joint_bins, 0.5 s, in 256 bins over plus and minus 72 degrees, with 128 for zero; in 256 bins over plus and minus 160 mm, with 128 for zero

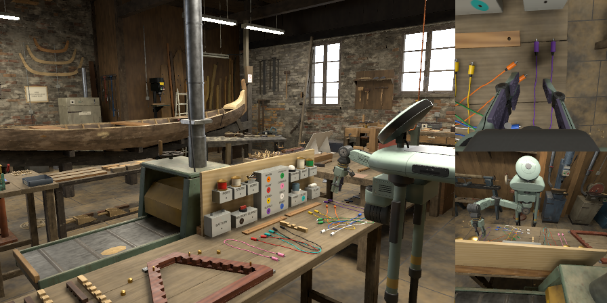R joints 91 103 -75 88 102 -94 4, 646 -383 114, 20 0 -98, -6 -100 -1, 45. Torso joints 588. Base. Camera -392 1554 698, 71 -68 -16, -70 -72 -2

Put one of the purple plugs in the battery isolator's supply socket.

118 128 124 113 126 131 122 95 129 128 128 128
